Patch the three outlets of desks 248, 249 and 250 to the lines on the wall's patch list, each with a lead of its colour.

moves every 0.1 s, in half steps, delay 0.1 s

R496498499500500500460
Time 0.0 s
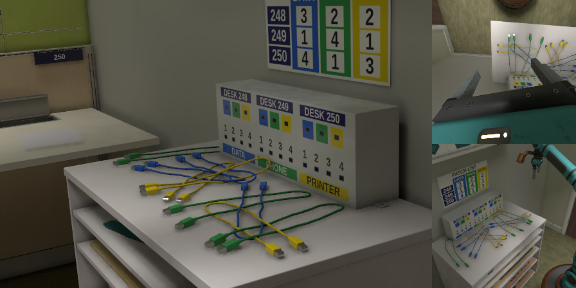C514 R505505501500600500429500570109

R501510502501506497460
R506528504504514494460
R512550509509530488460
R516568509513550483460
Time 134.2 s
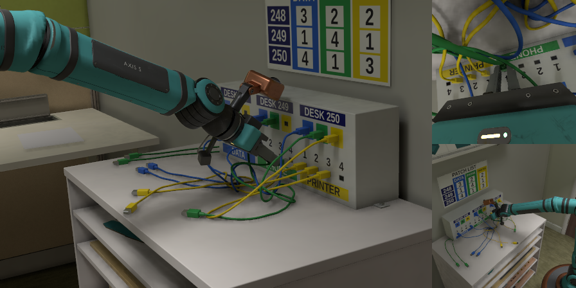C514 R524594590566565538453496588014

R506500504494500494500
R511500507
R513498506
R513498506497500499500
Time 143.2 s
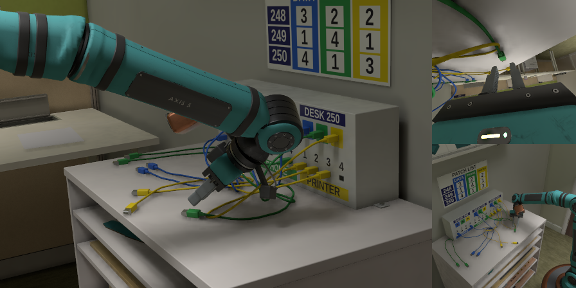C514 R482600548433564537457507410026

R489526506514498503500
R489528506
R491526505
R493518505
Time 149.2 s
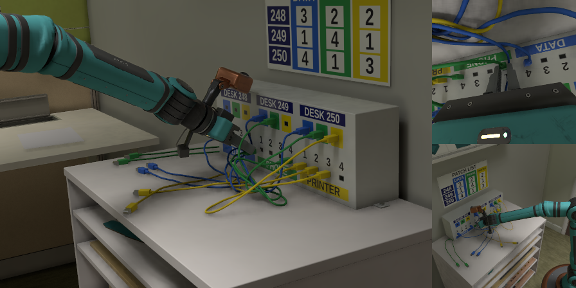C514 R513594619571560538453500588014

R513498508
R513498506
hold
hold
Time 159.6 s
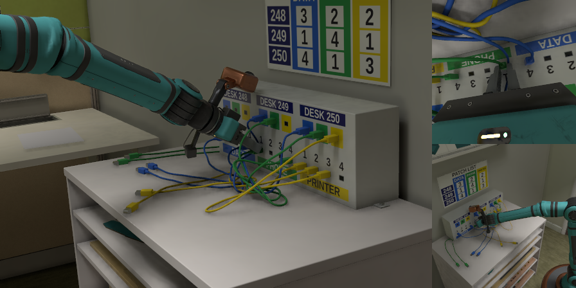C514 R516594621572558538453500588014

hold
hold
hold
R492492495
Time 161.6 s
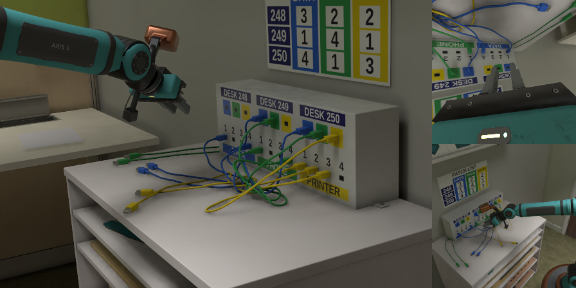C514 R472568615534560572410501543026

R452530545501432502500
R449540554500424500500
R448550563500416500500
R449558565500412500500
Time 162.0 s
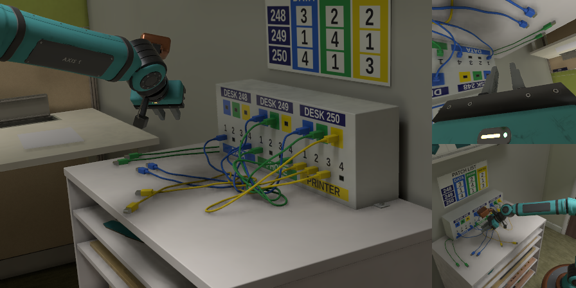C514 R465574622507561579400501508026

R454564566501408502500
R455570563501408502500
R458574560501412502500
R463582556498426501500
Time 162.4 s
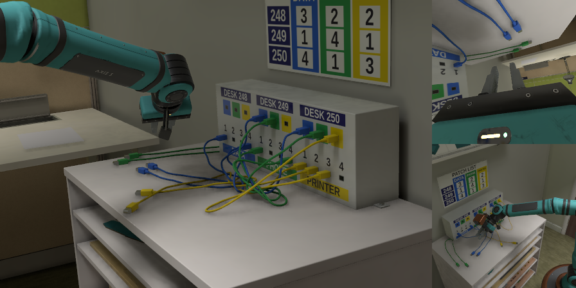C514 R458584632471561574407501463026

R465586551498446501500
R472580540498466501500
R478564527
R486542516
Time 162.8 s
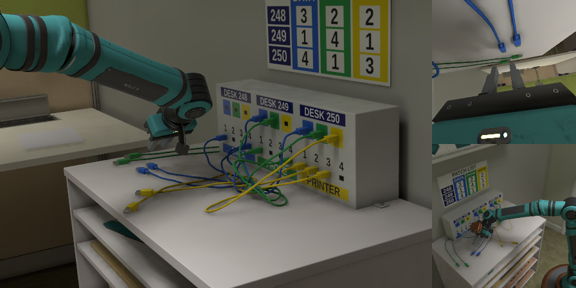C514 R453597640454562564419500442026

hold
R498508501
hold
hold
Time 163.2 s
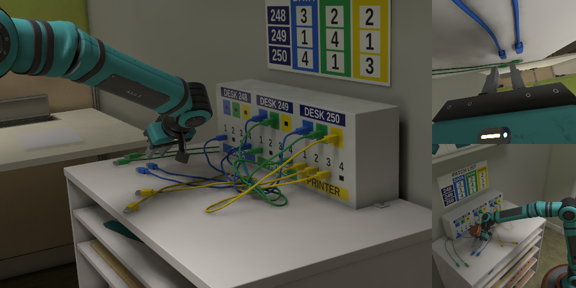C514 R453599640454562564419500441026

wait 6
R496512501503498501500
R493528505
R492540507503496501500
R492540507
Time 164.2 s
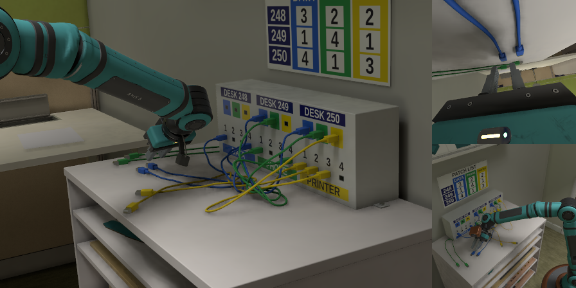C514 R452603641453561564420500440026

R493530505
hold
hold
hold
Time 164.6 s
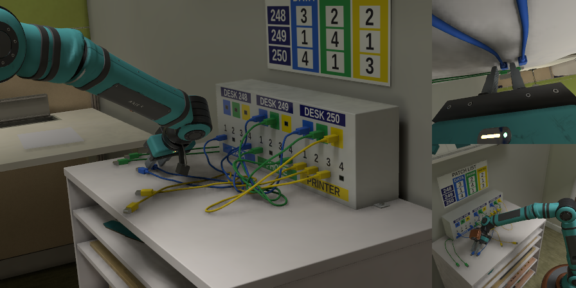C514 R451607642452561564420500440026

R499498498501498502474
hold
hold
R500498500500500500500
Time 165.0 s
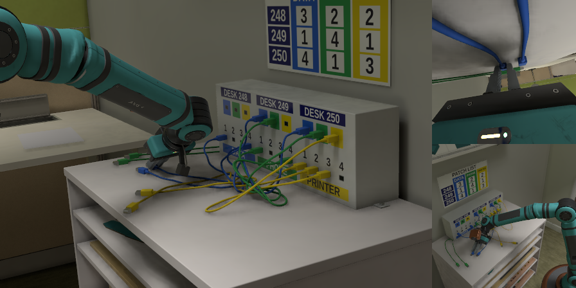C514 R451607642451560563421500439014

hold
hold
R499498498
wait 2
R504474494
R511446490500504500500
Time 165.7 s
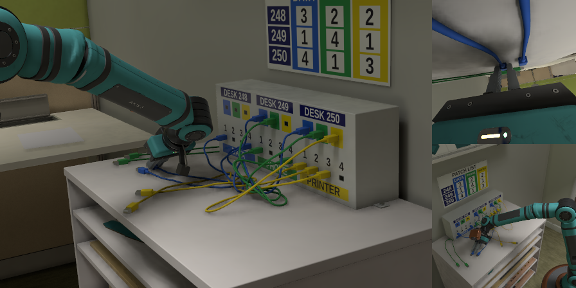C514 R452606642452560563421500439014

R524412483500520500500
R537392478500540500500
R548396479502564499500
R553410481502580499500
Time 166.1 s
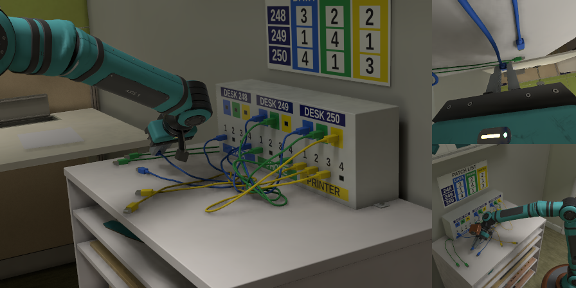C514 R456593639461561570412499452014

R558432483502590499500
R562448482502594499500
R564462483501592497500
R564472483501588497500
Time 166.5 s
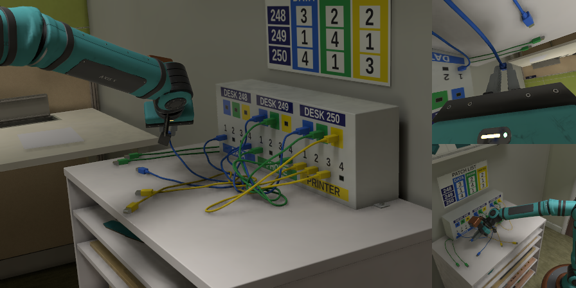C514 R466584637501561579400499501014

R557480486501578497500
R547488489501566497500
R540492492501554497500
R534494494501546497500
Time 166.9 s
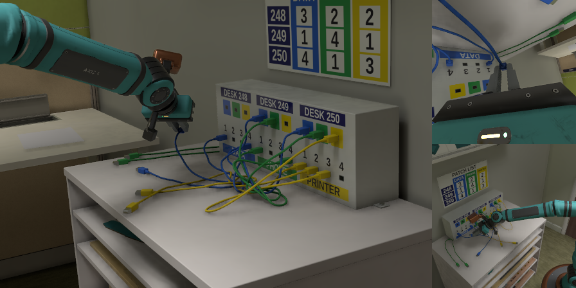C514 R473583635525561575405500532014

R532498495501544497500
R530500495502542499500
R530502495502542499500
R532502495502540499500
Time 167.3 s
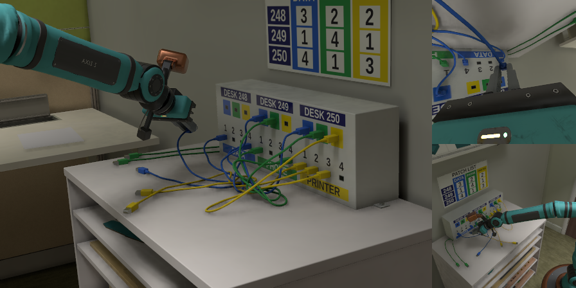C514 R478583635543561567416500554014

R532504495502540499500
R535506496501542497500
R541512496499550498500
R551518499499558498500
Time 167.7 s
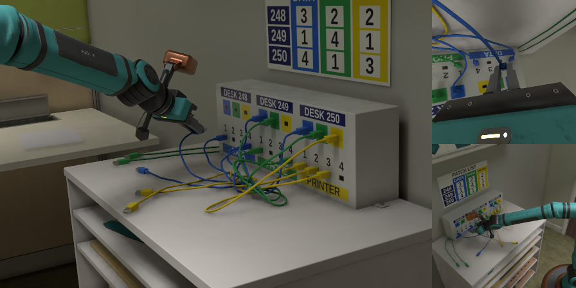C514 R483584634555560558427500569014

R561526504501558497500
R575536513501550497500
R581544518501538497500
R573544520
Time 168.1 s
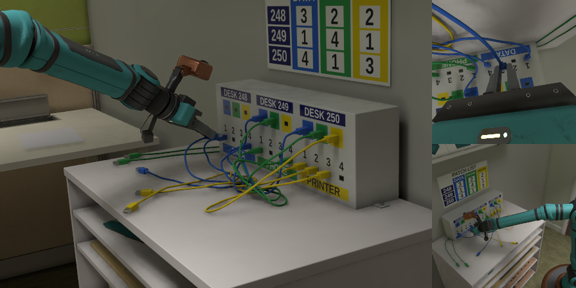C514 R494591636569560540450500587014

R555534516
R533518509
hold
hold
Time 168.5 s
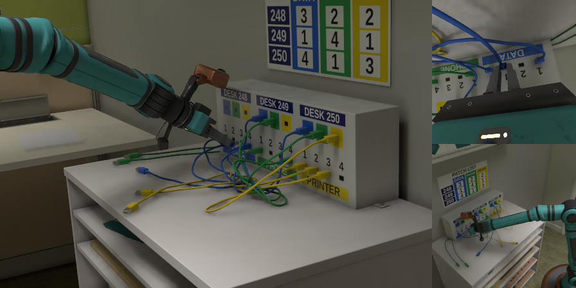C514 R500594638571560538453501588014

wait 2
R502498499
R505498502
R508498505
R511498507
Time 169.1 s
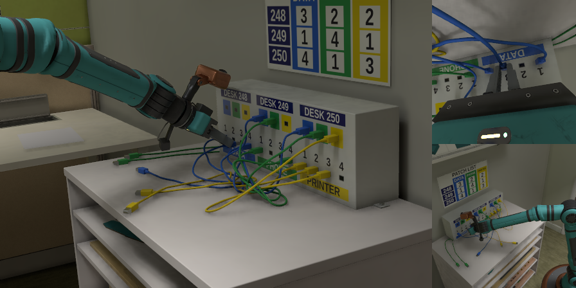C514 R500595639571560538453501588014

R513498506
R513498506502500499500
R512498504
hold
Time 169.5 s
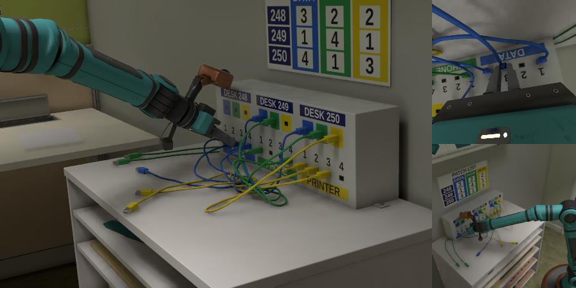C514 R502595640571560538453500588014

hold
hold
R510498503
R513498506
R518498508
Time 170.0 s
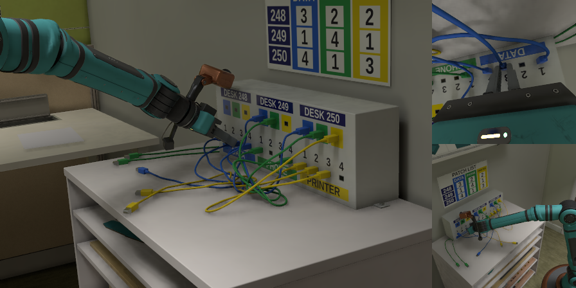C514 R502595640571560538453500588014

R518498508503500497500
R518498508
R520498510
hold
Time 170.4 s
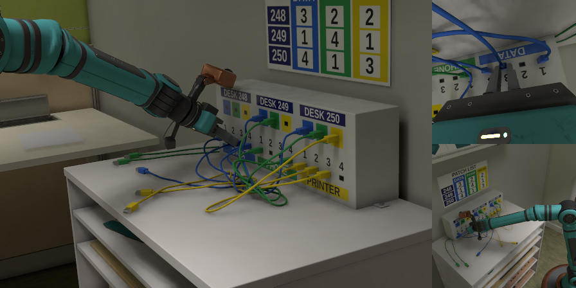C514 R503595640571560537453500588014

hold
hold
R504498501501498497500
R497498497
hold
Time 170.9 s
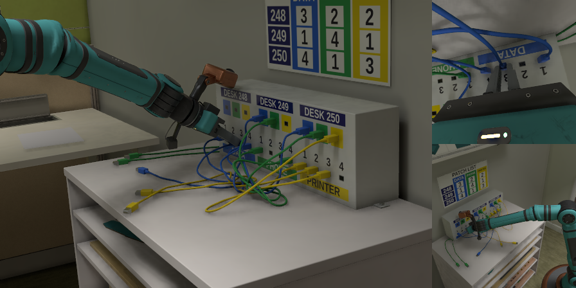C514 R504595641571560538453500588014

hold
hold
hold
hold
R499498496501500502512
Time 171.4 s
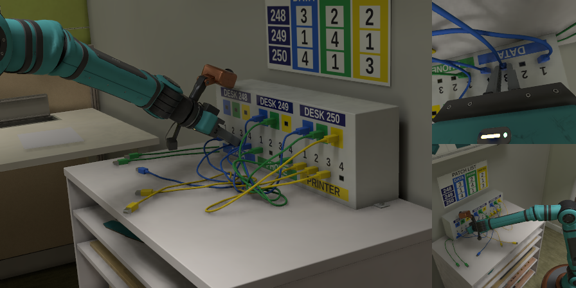C514 R504595641571559538453500588014

hold
hold
hold
R491486493
R477468485
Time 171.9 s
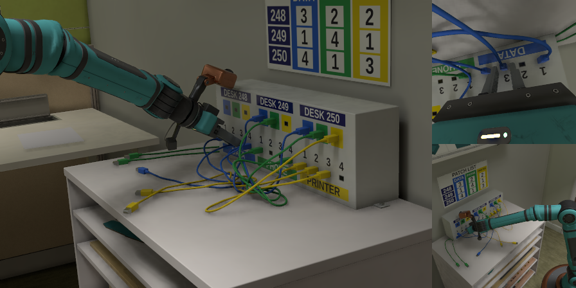C514 R504595641571559538453500588026

R455446465498508501500
R434430441499522503500
R422428424498542505500
R423442415497562510500
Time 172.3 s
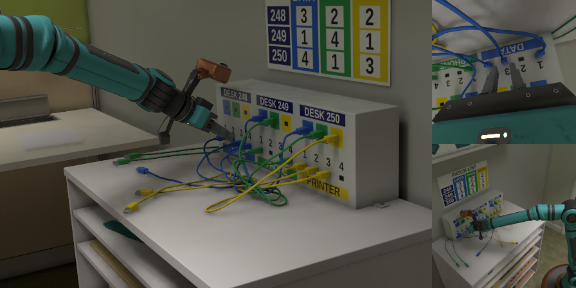C514 R497588636572560534457500590026

R429460415496580512503
R437476414497590514500
R439486414499594515500
R440492409499596515500
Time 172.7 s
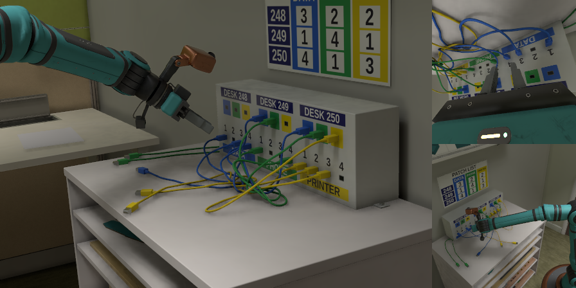C514 R487582624576565505494499600029

R438496405502596516500
R438500403504596516500
R437504402505596515500
R437508402509594518500
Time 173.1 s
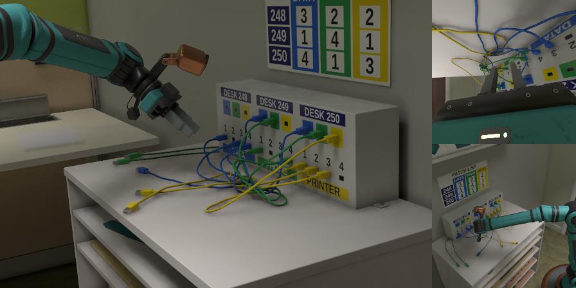C514 R477582608562572468547499588029

R439512401511594519500
R439514403516594520500
R439516403519594517500
R441518407520594514500
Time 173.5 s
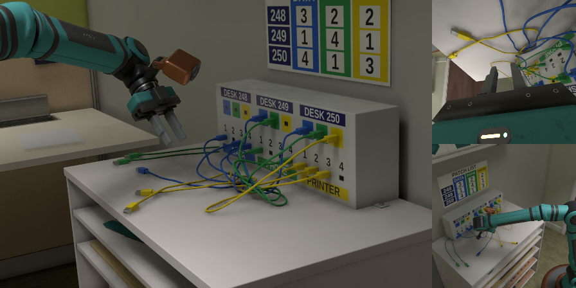C514 R469584596539578452579499562029

R441520408519594512500
R445522413520594508500
R447524417517594507500
R448528421514594503500
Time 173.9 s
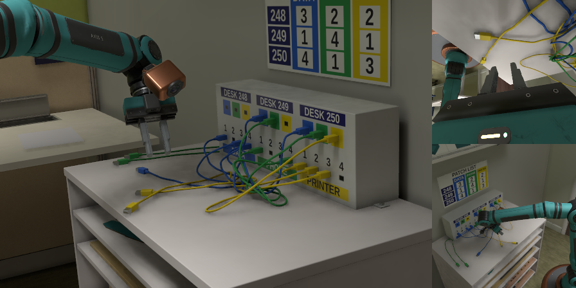C514 R460587583511585449598499519029

R449536423507586502500
R451548424501572502500
R457554433494552502500
R468556446491532503500
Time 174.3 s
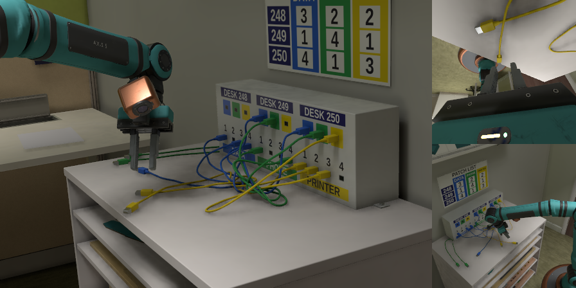C514 R452593572489587453597499476029

R481544464
R491528480
hold
R498504494498500501500
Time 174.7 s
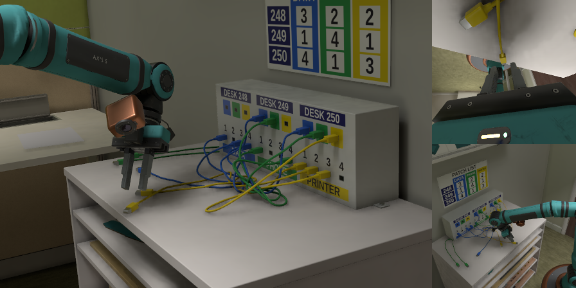C514 R449599566483585451594500466029

hold
hold
hold
hold
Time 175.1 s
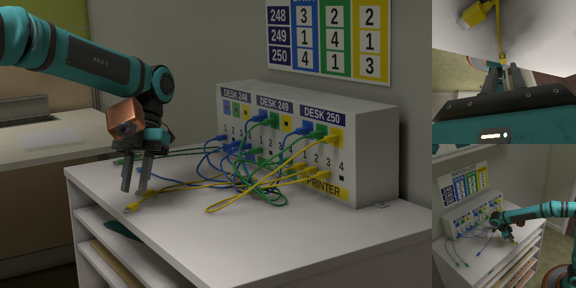C514 R449600566483585450594500466029

R498512494500498500500
R497528491501496502500
R495538487
R495538487500496500500
R496528489
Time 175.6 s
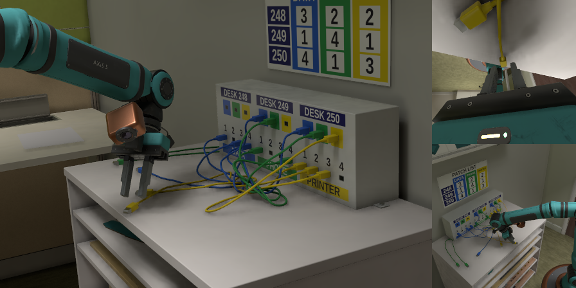C514 R449605565483585450595500468029

R497518492
hold
hold
R499500498
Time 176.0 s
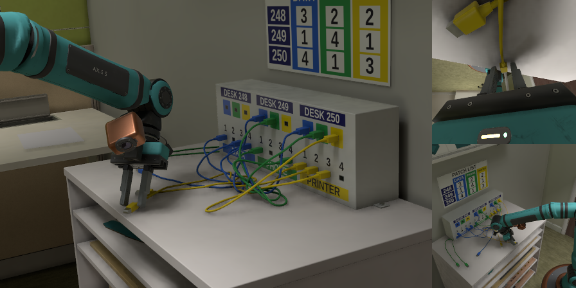C514 R449607564484585450595500469029

R499498498502500499472
hold
R499498498
hold
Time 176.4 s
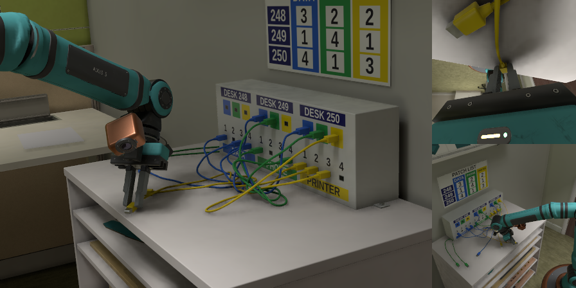C514 R449607564484585450595500469014

hold
hold
R501474504506500498500
R507448512512496498500
R517414530518484496500
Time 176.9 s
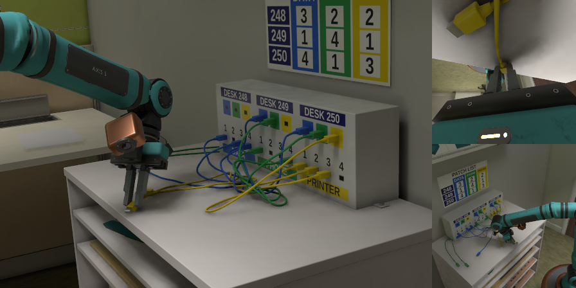C514 R449605565484586452595500469014

R529392545520466497500
R539390556516444496500
R545400560512426498500
R548416563501414497500
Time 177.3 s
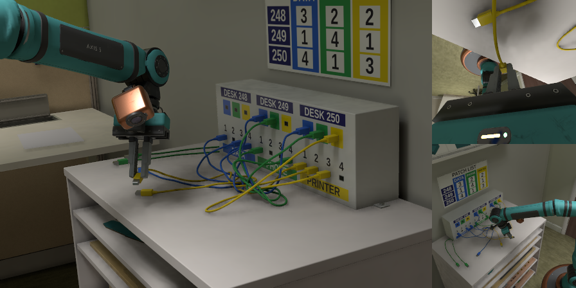C514 R454590572496590458600501491014

R550428567495408498500
R553438570488408496500
R554444574485408493500
R558450577484408491500
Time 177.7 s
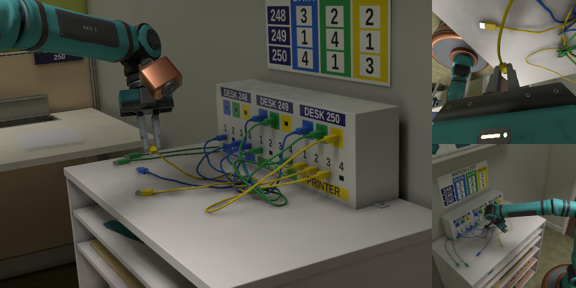C514 R462580582517589457593501537014

R557452581485408488500
R560458585487406488500
R562464588491406486500
R564470588493406488500
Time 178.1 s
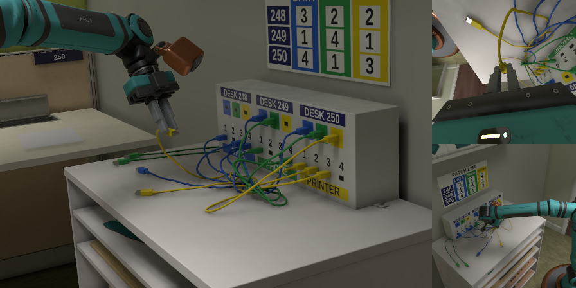C514 R472573597543584466560501580014

R564474588497406491500
R563478586500406494500
R563482586501404496500
R561488582502404495500
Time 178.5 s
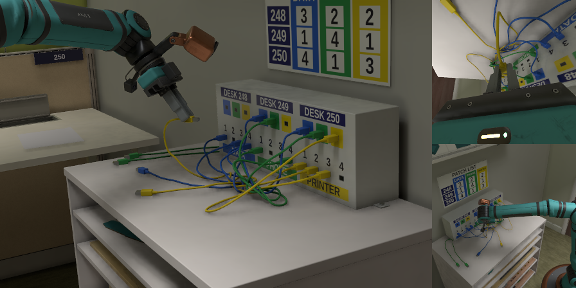C514 R480570608556582486522501597014

R561492582502404495500
R563498581504406494500
R568502582505410496500
R576512581505428496500
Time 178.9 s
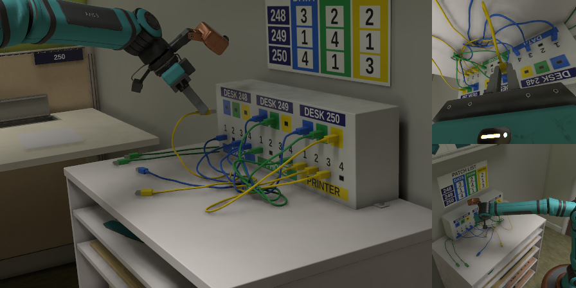C514 R489570621557581514474502597014

R583520576504448499500
R576526562504470499500
R561526546
R539518526
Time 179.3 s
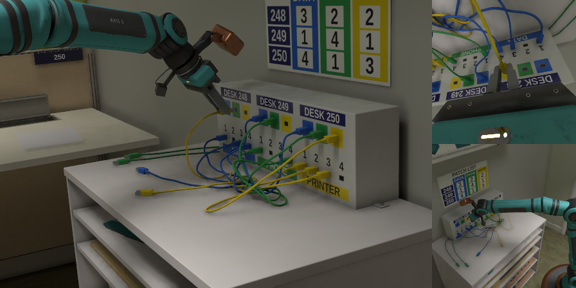C514 R501574631553580528453501588014

hold
hold
hold
R501498497
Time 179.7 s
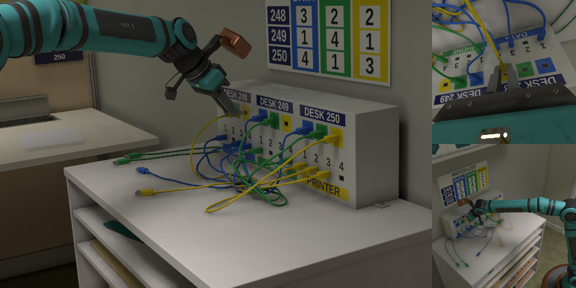C514 R503575633553580529452500588014

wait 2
R504496499
R507496502
R511496502
R514498503
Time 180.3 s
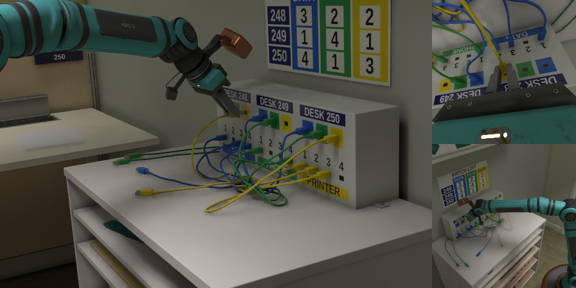C514 R504575633553580529452500588014

R514498503
R512498504
R510498503
hold
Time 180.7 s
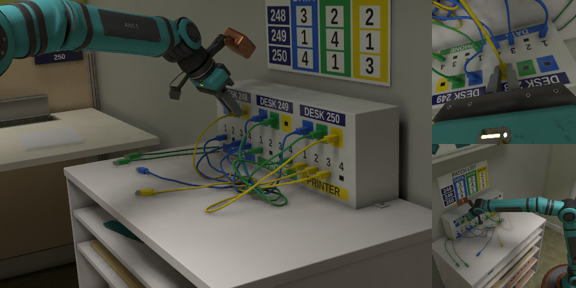C514 R506575634552580528452500588014

hold
hold
R508496504
R512498504503500497500
R517498507
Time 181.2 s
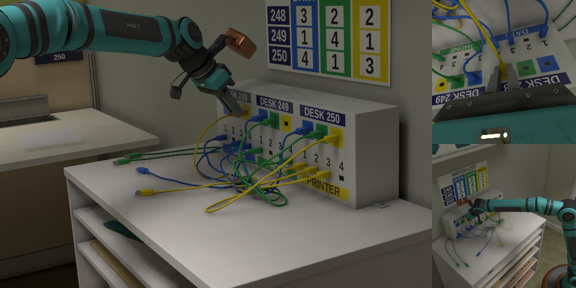C514 R506575634552581528452500588014

R520498508502500495500
R517498507502500495500
R520498508
hold
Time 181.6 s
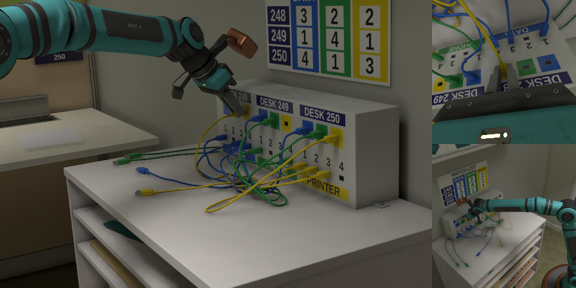C514 R507575635553580528453501588014

hold
hold
hold
R504498499503500497500
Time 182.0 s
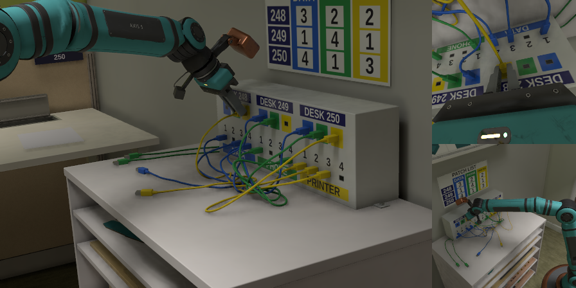C514 R508575635553580528453500588014

R499498496
R496498495501500497500
hold
R498498494500500500500
hold
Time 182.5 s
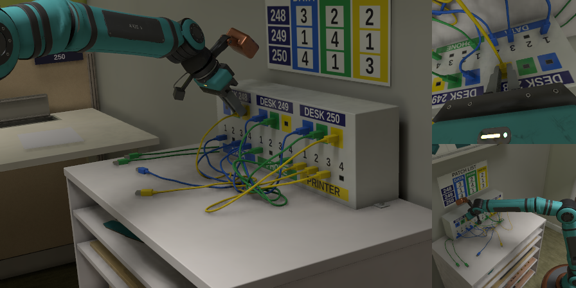C514 R508575635554579529452500588014

hold
hold
R499496498500500500500
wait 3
R499496496500500500512
hold
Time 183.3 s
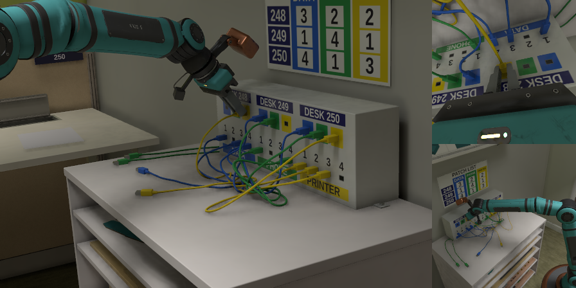C514 R508575635554579529452500588018

hold
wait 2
R488484491
R472468482
R447448466500488500500
